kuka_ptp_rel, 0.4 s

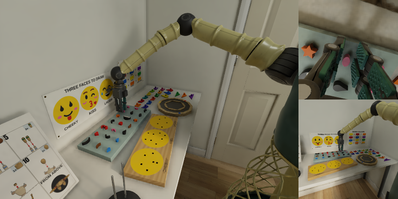R joints 123 48 21 81 -56 -55 41, 795 -569 50, 0 0 -100, -54 -84 0, 22. Torso joints 567. Base. Camera 751 277 510, -15 -89 -43, -99 16 0

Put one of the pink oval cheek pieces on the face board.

PTP_REL {A1 -0.33, A2 -0.15, A3 -0.09, A4 -0.09, A5 -0.05, A6 0.41, A7 -0.04}
GRIP(7.2)
